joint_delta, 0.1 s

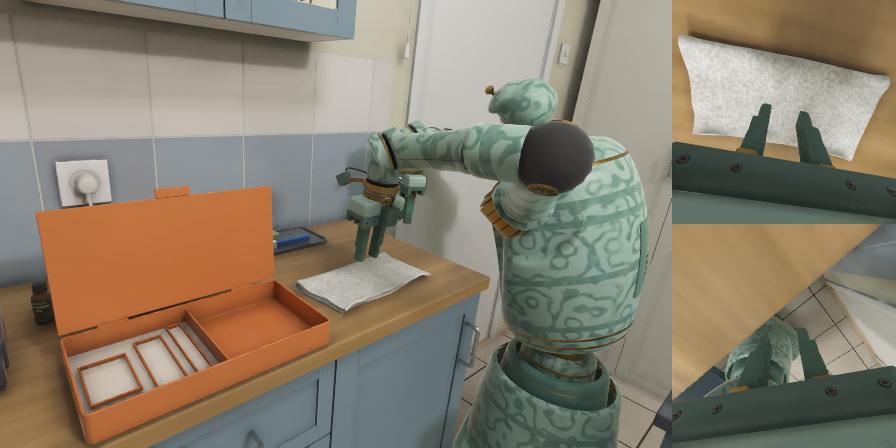R joints 121 -9 -83 88 141 -118 -88, 425 122 60, 0 0 -100, 72 -69 0, 30. L joints 58 123 -32 133 139 -88 34, 365 429 66, 12 -1 -99, -25 -97 -2, 30. Torso joints 136. Base. Camera 2 1107 378, 52 -79 -32, -83 -56 6

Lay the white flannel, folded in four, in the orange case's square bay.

R499500500499500500499500 L469488509494494494514514
